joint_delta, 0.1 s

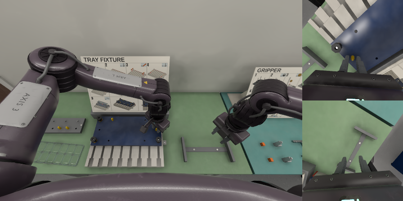R joints 112 79 -127 133 -76 -7 21, 320 -301 135, 0 0 -100, -86 -52 0, 38. L joints 90 6 -112 97 -68 -3 135, 384 -29 76, 0 0 -100, 71 71 0, 22. Torso joints 824. Base. Head 0 54. Camera 129 -3 675, 58 0 -81, 0 -100 0

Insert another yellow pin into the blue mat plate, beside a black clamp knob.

R500499500501500500502500 L531544525551473517505504
